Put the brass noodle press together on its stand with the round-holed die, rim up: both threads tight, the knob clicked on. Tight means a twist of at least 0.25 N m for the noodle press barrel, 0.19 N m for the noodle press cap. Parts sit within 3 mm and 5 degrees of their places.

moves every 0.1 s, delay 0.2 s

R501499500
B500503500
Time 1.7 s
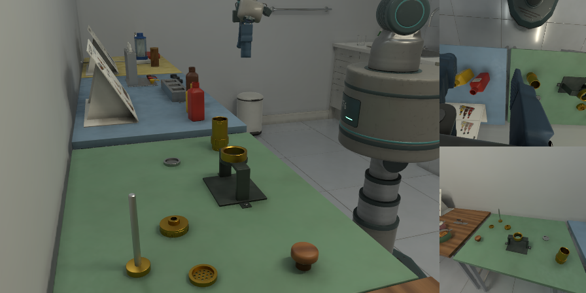C521 R524542567500600500507500400090e596416562

B501510500
B502520500
B503530500
B504539500
B505548500
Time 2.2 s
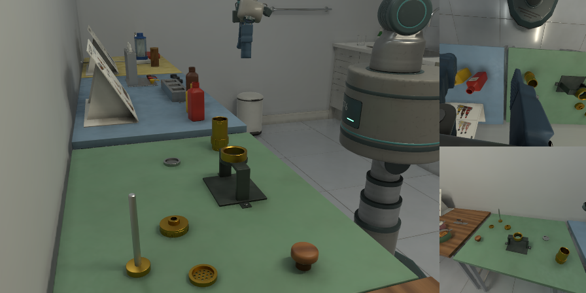C521 R524542562500600500507500400090e596416558

B506556500
B507562500
B507566500
B507569500
B507571500
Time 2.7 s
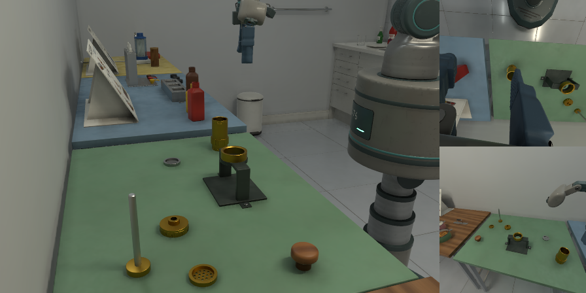C521 R523542534500600500507500400090e595416532

B507571500
B507569500
B507566500
B506562500
B506556499
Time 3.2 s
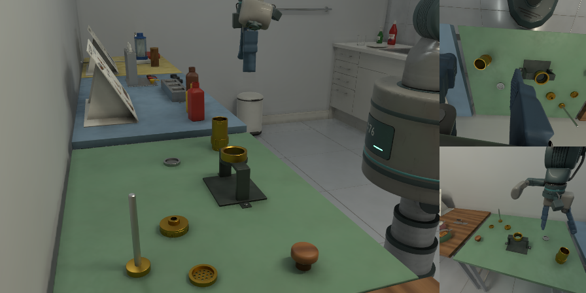C521 R522542497500600500507500400090e595416495

B505548499
B504540500
B503530501
B502520500
B501510500
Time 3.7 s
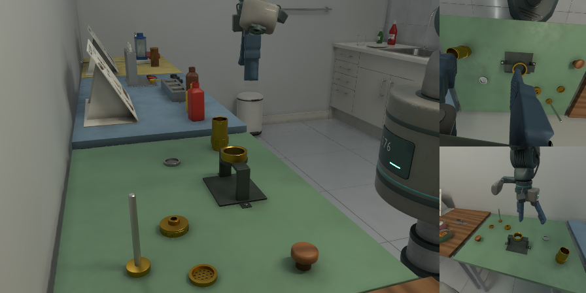C521 R521542471500600500507500400090e594416468

hold
hold
hold
hold
R498506485500496500500
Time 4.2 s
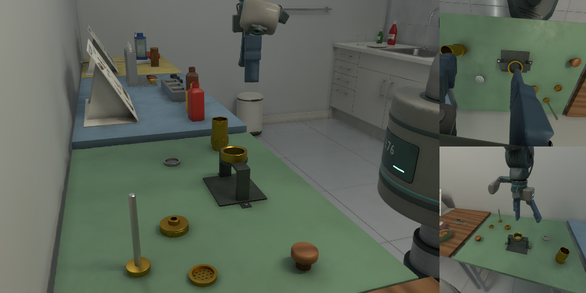C521 R521542468500600500507500400090e594416462

R495515470499492500495
R492523455499488500500
R491526448498486500492
R491527444498485500500
R491528444498485500497
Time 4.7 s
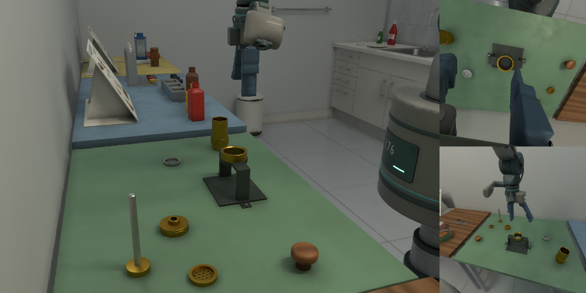C521 R518550455501600499519499402084e589419458

R491528444498485500500
R490528444498485500497
R490528444497485500500
R490528444497484500497
R490528444498484500500
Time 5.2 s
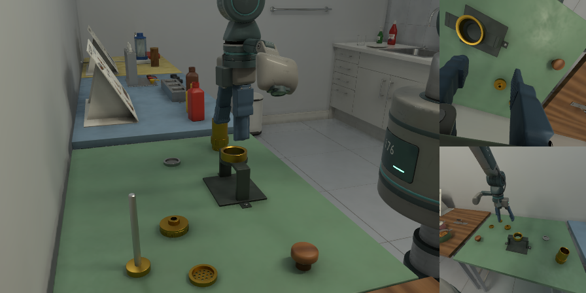C521 R513565425502600498545497411076e576429444

R490528444498485500497
R490528444497485499500
R490527445497485499497
R490527446498485500500
R491527449498486500500
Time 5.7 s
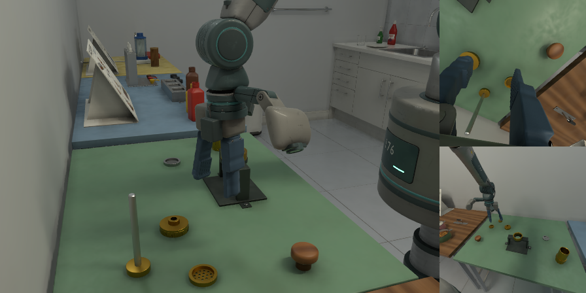C521 R507580396506600496568493427067e566445427

R493528461498489500500
R495529475498493500500
R497525488
R499520496
R500510501
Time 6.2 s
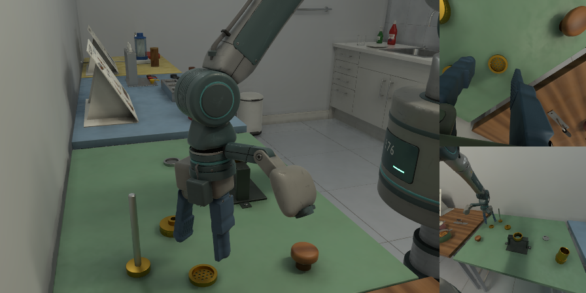C521 R503596375508600495581491442067e560465413

hold
hold
R501498501500499500500
hold
R501499500500500500500
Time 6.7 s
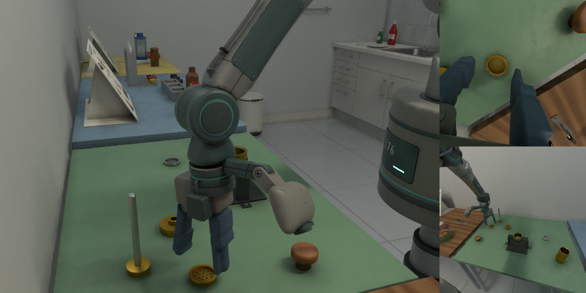C521 R503600375507600495581491442067e558469412

hold
R501498501
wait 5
R502497501
hold
hold
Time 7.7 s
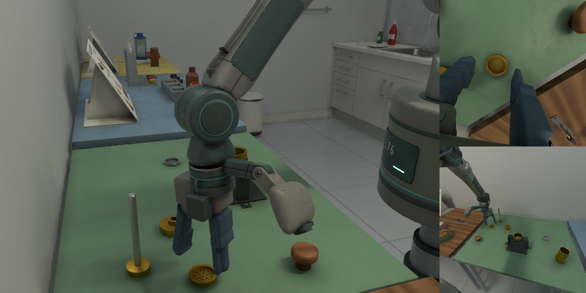C521 R503600375508600495581491442067e558469412

hold
R499510503
R498520504
R497523504
R498516503
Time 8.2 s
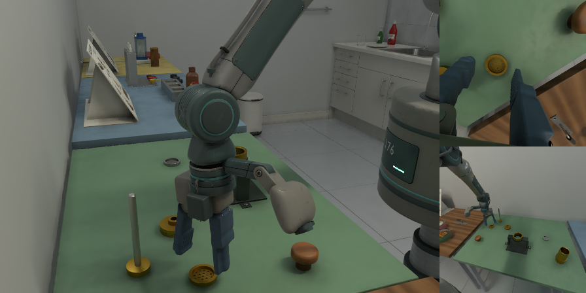C521 R503601375508600495581491442067e558470412

R499508503
hold
R500498502
R500498501500500500487
hold
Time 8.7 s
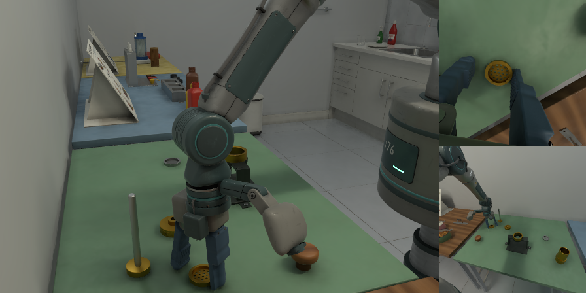C521 R501609377508600495581491442067e556476412

R501499501
hold
hold
hold
R501499501500500500490
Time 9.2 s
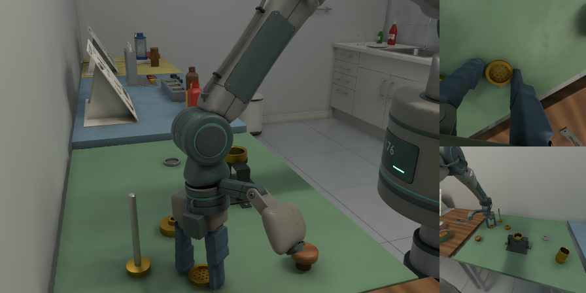C521 R501609377508600495581491442054e556476412

hold
R501499501500500500493
hold
hold
hold
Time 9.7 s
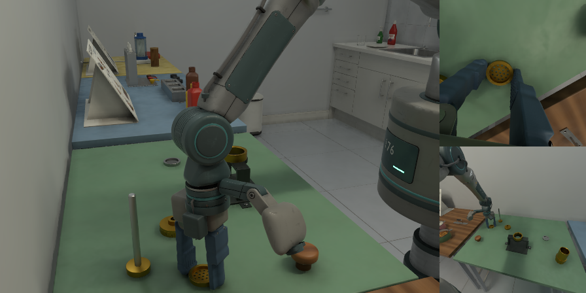C521 R501609377507600495581491442048e556476412

R502484502
R503470507499499500500
R505464524499495500500
R509470542500491500500
R510474553500488500500
R510476556501487500500
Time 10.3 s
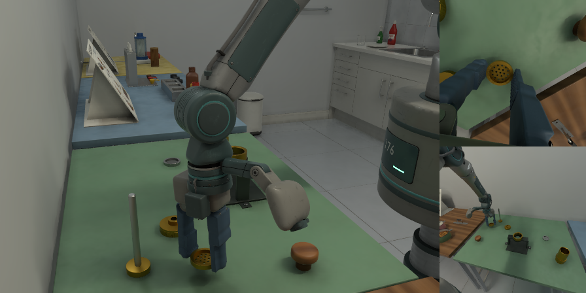C521 R502600381507600495583491444048e557467415

R511478557501488499500
R511479556501488499500
R511478556501487499500
R511478557501487500500
R511478557501488500500
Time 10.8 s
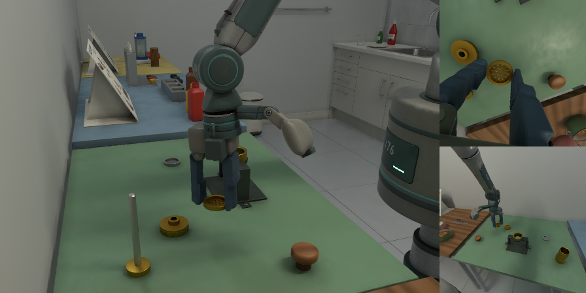C521 R507588409508600496593491464048e560450431

R512478557501488500500
R511478557501487500500
R511479556501487500500
R510479554501488499500
R510481551501489499500
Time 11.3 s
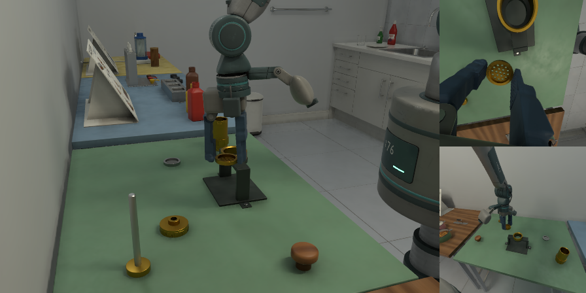C521 R513577438508600498599491486048e566438447

R508491542501491500500
R506502531502493500500
R503511517502496500500
R501514506
R501509500
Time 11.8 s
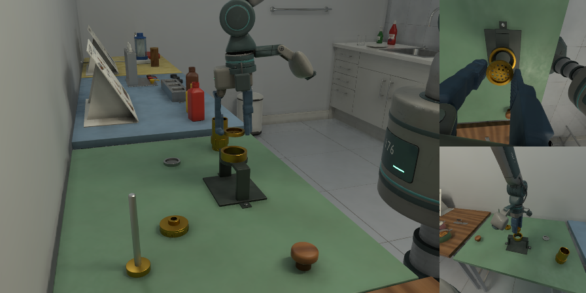C521 R518572461509600499599491504048e571432460

R501502499
hold
hold
hold
hold
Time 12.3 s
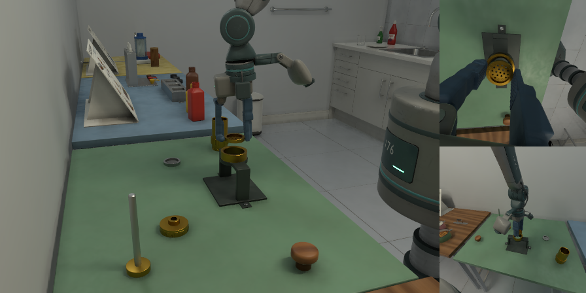C521 R518576462509600501599491505048e568434460

R501499499
hold
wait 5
R501506499
R501513498
R501513498
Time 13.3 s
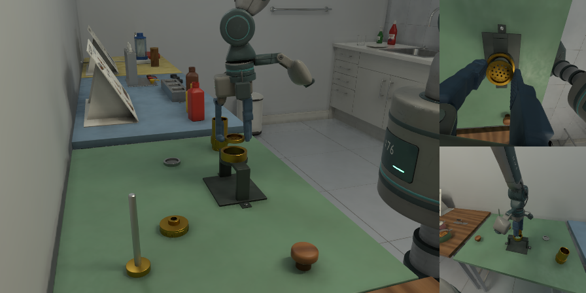C521 R518576462509600501599491505048e568434460

R501508499
R501506500
R501506500
hold
R502501500
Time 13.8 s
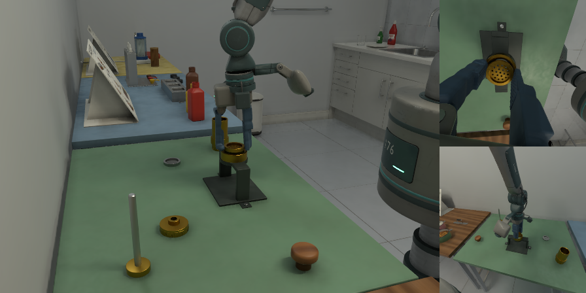C521 R518582462509600501599491505048e565438460

hold
hold
R501498500
R501496500
hold
R502498501
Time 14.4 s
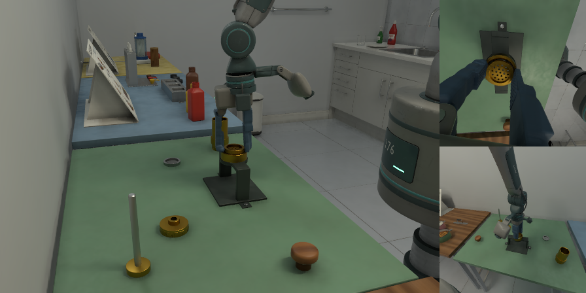C521 R518583462509600501599491505048e565438460

R502500501
R502502500
R501502500
hold
hold
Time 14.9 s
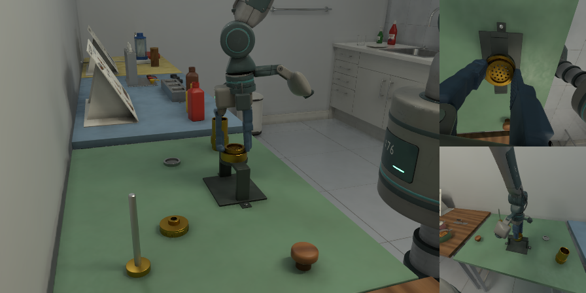C521 R518583462509600501599491505048e565438460

R501499500500500500500
hold
hold
hold
R501499500500500500516
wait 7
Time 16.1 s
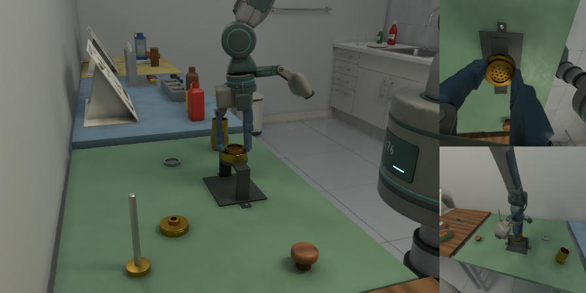C521 R518583462508600500600492505049e565438460

hold
hold
R503485499500500499504
R504473503500499499500
R501471520500495500500
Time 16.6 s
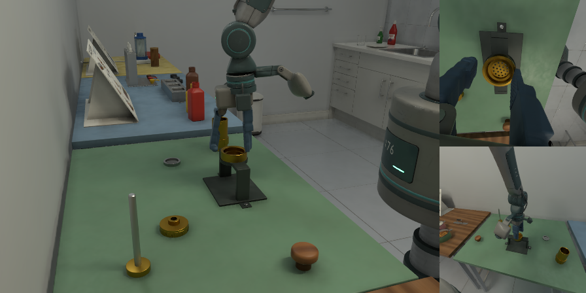C521 R518582462509600501599491505064e565438460

R497479539500490501500
R493488552499486501500
R492494557500484501500
R492497559500484502500
R493498559500484502500
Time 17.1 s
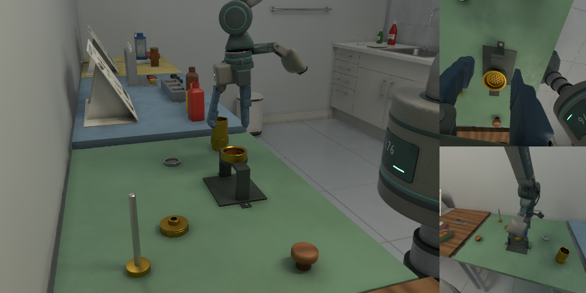C521 R517572479508600501597492521068e571433467

R493498559500485502500
R492497558501485502500
R492497558501484502500
R492497557500484502500
R492498556500485502500
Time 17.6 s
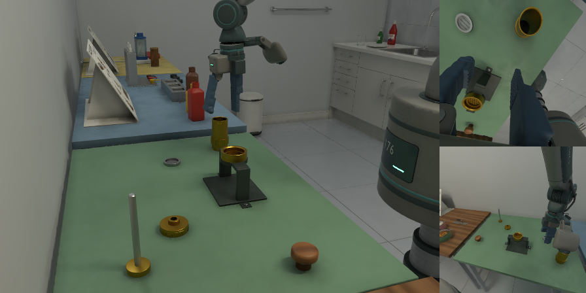C521 R512571510504600501587496548068e571436484

R493499552500486501500
R496507539501490501500
R497516525501494501500
R499520511501497501500
R500517503
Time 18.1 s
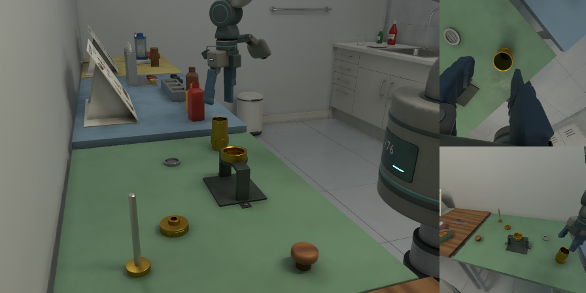C521 R509573535503600500574498568068e570444498

R501509499
R501502498
hold
hold
hold
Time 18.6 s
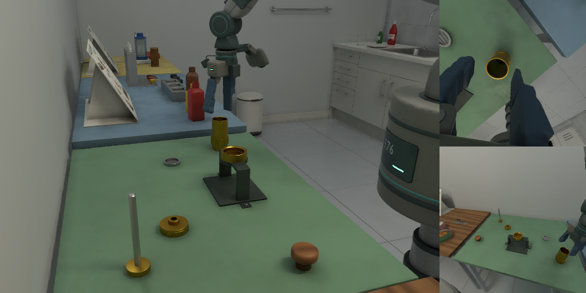C521 R509579537502600501572498569068e568449501

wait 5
R502508497
R503518495
R502524495
R500522497
R500518498
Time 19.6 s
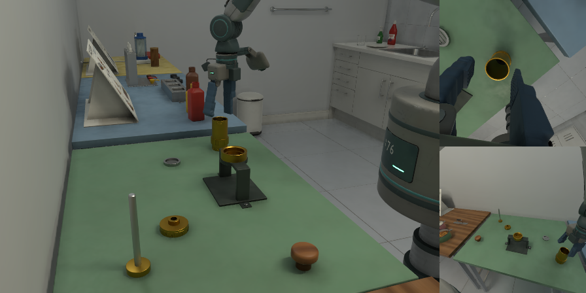C521 R509583536502600501572498569068e566451501

R500514498500500500487
R500507498
R500502497
hold
hold
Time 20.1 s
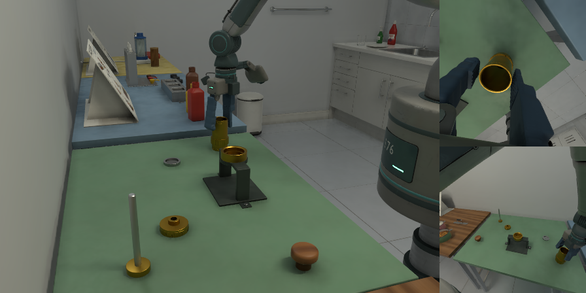C521 R508592535502600501572498569055e563457502

hold
R501499500500500501483
hold
hold
R501498499
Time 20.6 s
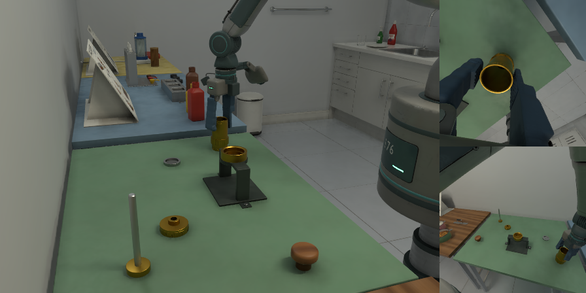C521 R508593535502600501572498569055e563457502

hold
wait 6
R502498499
hold
hold
hold
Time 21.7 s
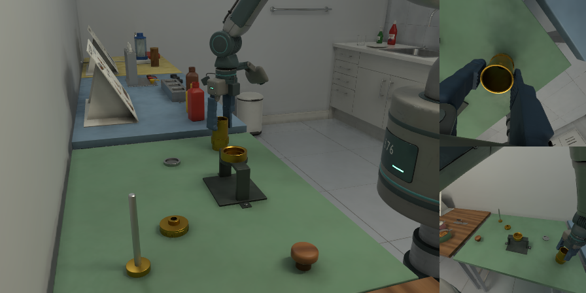C521 R508592535501600501572498569050e563457502

R501482497500499500500
R501467492500498500500
R502460474500494500500
R504464454500489500500
R504468442500486500500
R505470440500485500500
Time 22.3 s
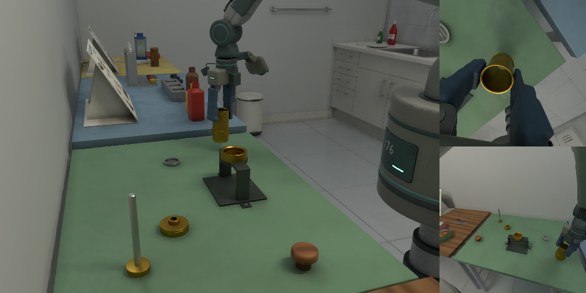C521 R509583531502600501570498572050e566449498

R506472441499485500500
R505472441499486500500
R505472441499486500500
R505473441499486500500
R505473442499486500500
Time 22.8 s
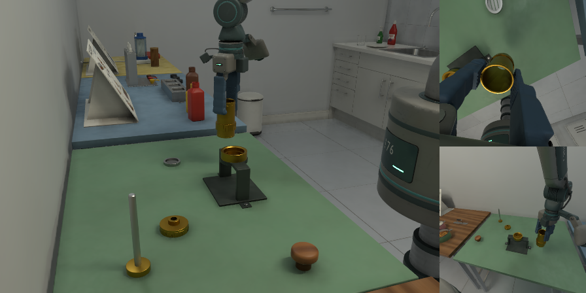C521 R511568501501600502549497587050e572434480

R505475445499486500500
R504484453499488500500
R504495464499491500500
R502507480
R501513493
